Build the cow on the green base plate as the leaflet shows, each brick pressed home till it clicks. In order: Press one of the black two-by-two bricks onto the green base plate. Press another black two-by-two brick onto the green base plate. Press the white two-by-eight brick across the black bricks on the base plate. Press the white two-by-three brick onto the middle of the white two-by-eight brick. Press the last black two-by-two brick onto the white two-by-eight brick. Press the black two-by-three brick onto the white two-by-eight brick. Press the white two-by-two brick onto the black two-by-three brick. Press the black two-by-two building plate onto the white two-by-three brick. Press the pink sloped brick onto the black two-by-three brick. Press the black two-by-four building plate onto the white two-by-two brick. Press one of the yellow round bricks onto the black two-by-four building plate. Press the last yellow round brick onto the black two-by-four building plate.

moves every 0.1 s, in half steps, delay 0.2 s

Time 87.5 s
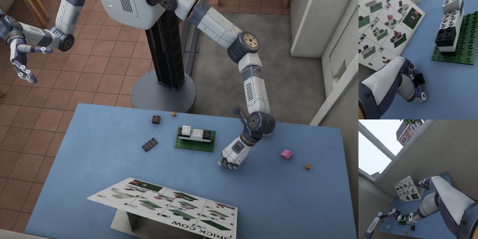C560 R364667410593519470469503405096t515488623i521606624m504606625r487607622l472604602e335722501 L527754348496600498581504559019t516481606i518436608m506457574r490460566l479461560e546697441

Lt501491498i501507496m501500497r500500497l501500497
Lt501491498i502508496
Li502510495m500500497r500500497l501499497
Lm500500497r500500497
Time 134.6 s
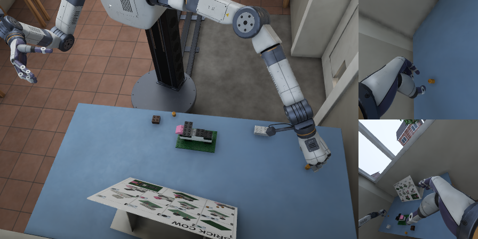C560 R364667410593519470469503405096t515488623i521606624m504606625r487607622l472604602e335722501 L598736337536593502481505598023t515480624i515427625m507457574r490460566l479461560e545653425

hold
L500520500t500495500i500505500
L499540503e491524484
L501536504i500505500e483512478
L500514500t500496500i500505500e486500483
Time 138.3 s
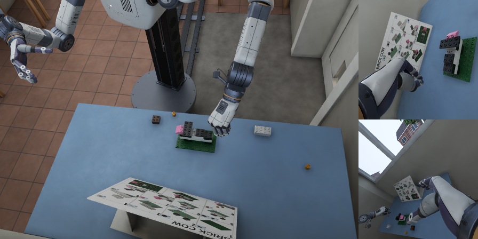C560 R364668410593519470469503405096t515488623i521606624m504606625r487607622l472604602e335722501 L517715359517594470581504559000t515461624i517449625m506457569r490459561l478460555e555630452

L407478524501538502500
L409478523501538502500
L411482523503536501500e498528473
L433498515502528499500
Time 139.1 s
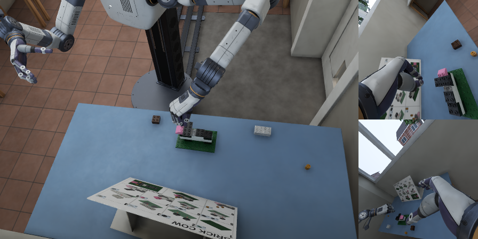C560 R364668410593519470469503405096t515488623i521606624m504606625r487607622l472604602e335722501 L484710367502594465599504516000t515461624i517450625m506457569r490459561l478460555e556640446

hold
hold
Li501502499
hold
hold
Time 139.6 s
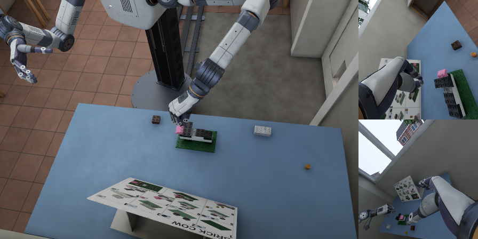C560 R364667410593519470469503405096t515488623i521606624m504606625r487607622l472604602e335722501 L484711367501594465599505516000t515461624i517450625m506457569r490459561l478460555e556641446

hold
Le505516503
Le508526504
Le508530504
Le504528501
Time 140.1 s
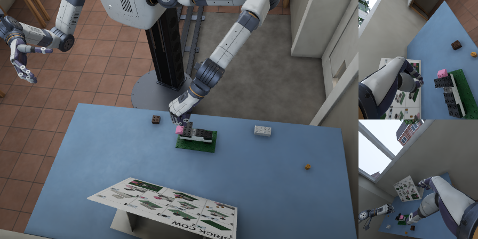C560 R364667410593519470469503405096t515488623i521606624m504606625r487607622l472604602e335722501 L484711367501594466599504516000t515462624i518452625m506457569r490459561l478460555e557642446

Li500499500e505526503
Le506522504
Le506524504
Lt500496499e506524504
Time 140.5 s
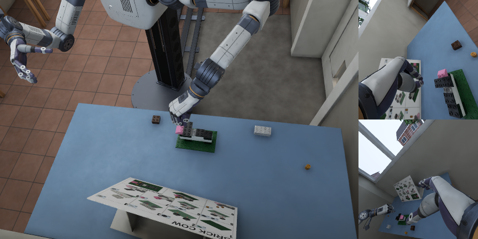C560 R364667410593519470469503405096t515488623i521606624m504606625r487607622l472604602e335722501 L484710367501594465599505516000t515462624i518452625m506457569r490459561l478460555e558648447

Lt500496498
Le502520499
L500502500e503522501
Le502522499
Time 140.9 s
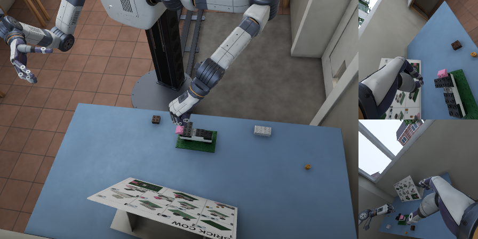C560 R364667410593520470469503405096t515488623i521606624m504606625r487607622l472604602e335722501 L484710367501594465599505516000t515463624i518452625m506457569r490459561l478460555e559652447

Le502520499
Le503520501
Re500502500 Li500498500e501520502
hold
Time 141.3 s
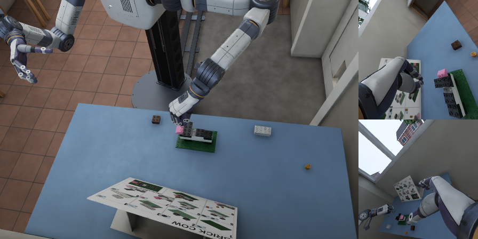C560 R364667410593519470469503405096t515488623i521606624m504606625r487607622l472604602e335722501 L484711367501594465599504516000t515463624i518452625m506457569r490459561l478460555e559657448

Re501500504 Le501518502
Le499524503
Lt500496499i500498500e498522501
Li500498500e498520501
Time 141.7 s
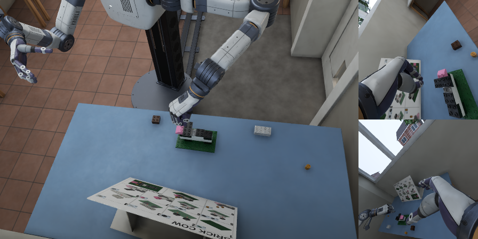C560 R364667410593519470469503405096t515488623i521606624m504606625r487607622l472604602e335722501 L484711367502594466599504516000t515463624i518452625m506457569r490459561l478460555e559661448

Li500498500e498522501
Li500498500e498522501
L500500500501500502500i500498500e499524503
Li500498500e499524503
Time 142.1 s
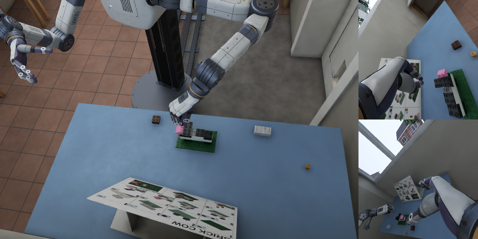C560 R364667410593519470469503405096t515488623i521606624m504606625r487607622l472604602e335722501 L484710367502594465599504516000t515463624i518452625m506457569r490459561l478460555e559665448

Li500498500e496528499
Li500498500
L500500500i500498500
Li500498500e497508499
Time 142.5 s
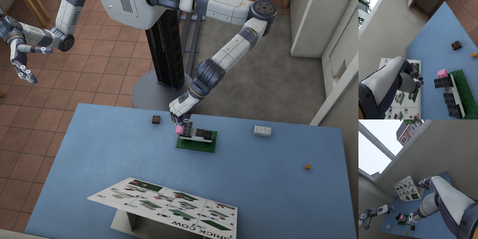C560 R364668410593519470469503405096t515488623i521606624m504606625r487607622l472604602e335722501 L484711367501594466599505516000t515463624i518452625m506457569r490459561l478460555e559671449

Li500498500
Li500498500
Li500498500
L508502498500498500500t500498499i500496501
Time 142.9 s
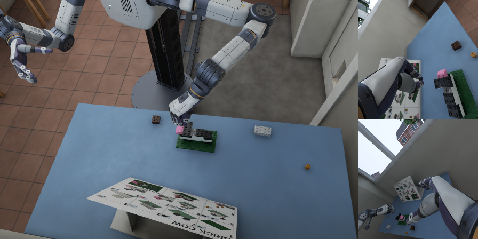C560 R364668410593519470469503405096t515488623i521606624m504606625r487607622l472604602e335722501 L484710367501594466599505516000t515463624i518452625m506457569r490459561l478460555e558673449

L523504495500490500500t500507500i499487502m500500502r500500502l500501501e504500511
L547510489500480500500t499517500i498476503m500500505l501501503e507502523
L568514482499472498500t500519500i497474501m500500505l501501504e511510534
L584516479499466498500t500513500r500500502e507520535
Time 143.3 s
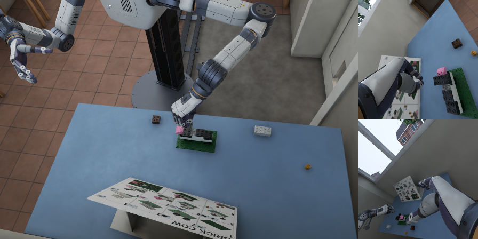C560 R364667410593519470469503405096t515488623i521606624m504606625r487607622l472604602e335722501 L488711366503594466598505521000t514466623i518447626m506457570r490459562l478460556e559673450

L587516476500464500500r500500502e507518535
L589518476500464500500t500501500i499497498r500500502e506516532
L589518477499464498500r500500502e504512526
L589518477499462498500t501499500i500501499e503510522
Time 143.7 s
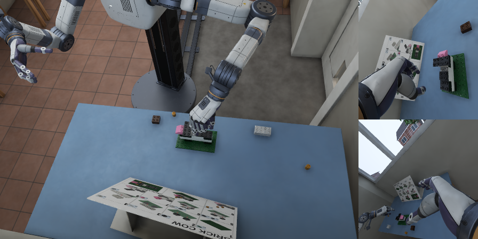C560 R364667410593519470469503405096t515488623i521606624m504606625r487607622l472604602e335722501 L503714362510594467591505541026t514482624i516425627m506457574r490459564l479461559e560676457

L589518476499462498500i500501500e501510516
L589518476499464498500t500499501
L589518476499464498500i500501500
L589518476499464498500
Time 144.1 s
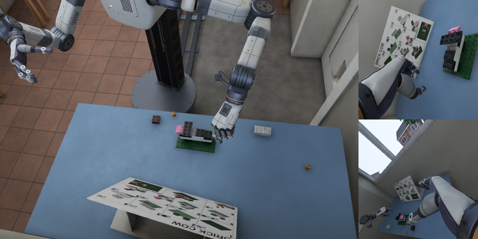C560 R364667410593519470469503405096t515488623i521606624m504606625r487607622l472604602e335722501 L522718357519594471576504564025t515481624i515425625m506457574r490459566l479461560e561678461

L589516476497464499500t500499500i500501500e499502498
L587516476497464499500i500501500e498504494
L587518476499462498500e498498486
L589518476499462498500e497496484
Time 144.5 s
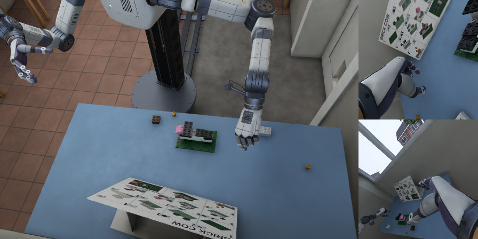C560 R364668410593519470469503405096t515488623i521606624m504606625r487607622l472604602e335722501 L542722352527594477557504582024t515481625i515426625m506457574r490459566l479461560e561678462

L588516474499464498500e496490476
L589518476500464500500e495488472
L588518474497464499500e494484468
L588518474497464499500
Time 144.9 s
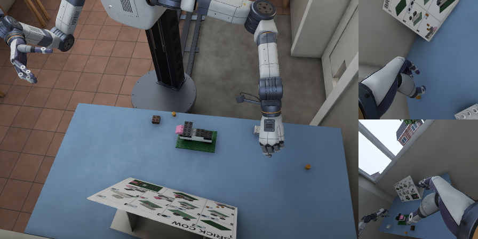C560 R364668410593519470469503405096t515488623i521606624m504606625r487607622l472604602e335722501 L563726346533593486529504596024t515480624i515426625m506457574r490459566l479461560e561677458

L589518476499464498500e490458451
L591518475499464498500e485442440
L591518475499464498500e475438424
L577520477499468498500
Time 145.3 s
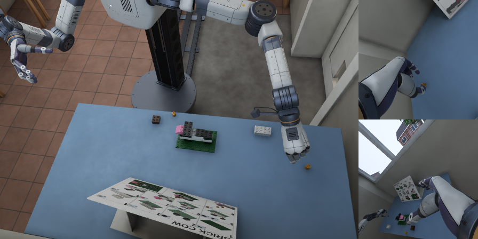C560 R364667410593520470469503405096t515488623i521606624m504606625r487607622l472604602e335722501 L583730341535593495502505600024t515480624i515426625m506457574r490459566l479461560e559671450

L551524483499478498500
L528524489499488498500
hold
hold
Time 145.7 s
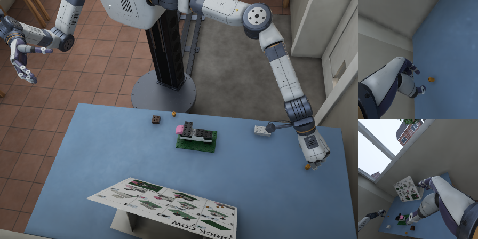C560 R364668410593520470469503405096t515488623i521606624m504606625r487607622l472604602e335722501 L596734338536593501484505599024t515480624i515426625m506457574r490459566l479461560e553661435

L500500500500500500500
hold
hold
L499520498t500495500i499505500
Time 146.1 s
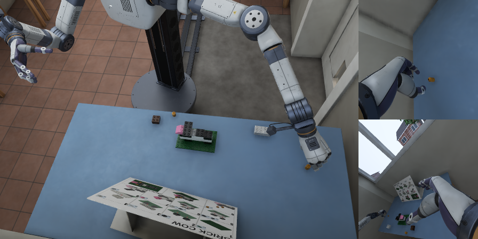C560 R364667410593519470469503405096t515488623i521606624m504606625r487607622l472604602e335722501 L598736337536593502482505598024t515480624i515426625m506457574r490459566l479461560e551661432

Re500500500 L501540497e484510476
L503548497t500495500i500505500e477518474
L501548497500502500500t500496500i500506500e479524475
L499532496t500496500i500506500e485518486
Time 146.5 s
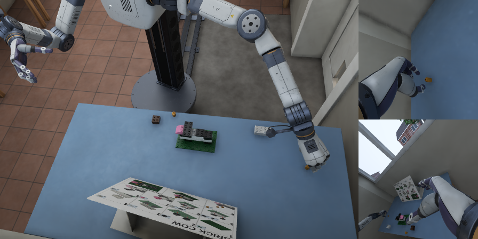C560 R364667410593519470469503405096t515488623i521606624m504606625r487607622l472604602e335722501 L598741337536593502482505598018t515476624i515430626m506457574r490459566l479461560e549662429

L500516500t500496500i500506500
Lt500496500i501506500
Lt500496500i501506500
Lt500496500i501506500
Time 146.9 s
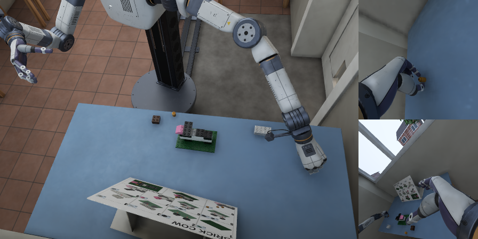C560 R364668410593519470469503405096t515488623i521606624m504606625r487607622l472604602e335722501 L598747337536593501482505598010t515472624i515437626m506457574r490459566l479461560e546665426

Lt500495500i500506500
Lt500498499i500503499
Lt501494498i501507497m500500499r500500499l500500499
Lt501490497i502511496m500500497r500500497l500500497
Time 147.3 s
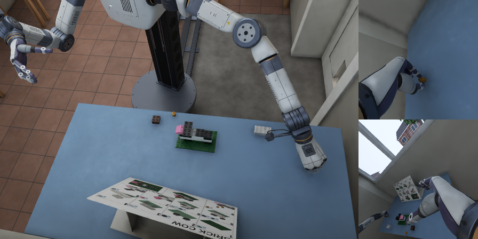C560 R364667410593519470469503405096t515488623i521606624m504606625r487607622l472604602e335722501 L598747337536593501483505598004t515469625i516441627m506457574r490459566l479461560e546665426

Lt501488496i502511496
L500496500t501487496m500500497r500500497l501500497
L498480501m500500497r500500497l501499498
L490460503500504500500i502511496m500500497l501499498
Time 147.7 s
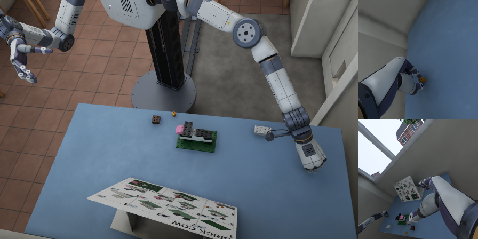C560 R364668410593519470469503405096t515488623i521606624m504606625r487607622l472604602e335722501 L598747337536593501483505598003t515468624i516443625m506457571r490459563l479461557e546665426

L460456513500516500500m500500497r500500497l500500498
L429462521500528500500
L411470524500536500500m500500497r500499497l500500498
L405476526500538500500
